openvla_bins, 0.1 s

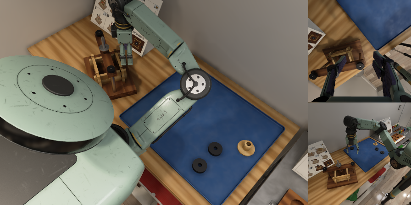R -109 -193 1081, -2 56 83, 7 83 -56, 72. Base. Camera 1046, 2 -57 -82

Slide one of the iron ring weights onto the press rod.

140 142 128 128 128 128 154 128 128 128
